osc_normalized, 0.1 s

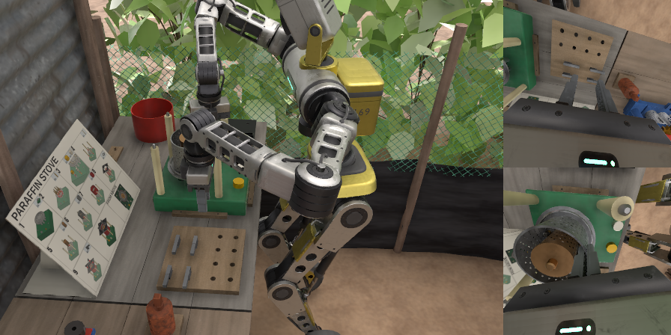R 335 -48 183, 0 0 -100, -100 -10 0, 3. L 369 289 226, 0 0 -100, 18 98 0, 34. Base. Camera 363 1114 947, -10 -79 -60, -99 13 0

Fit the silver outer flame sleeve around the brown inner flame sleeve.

[0.000, 0.000, -0.002, -0.004, 0.001, 0.000, 0.77, 0.000, 0.000, 0.000, 0.000, 0.000, 0.000, 0.38, 0.000, 0.000, 0.000]
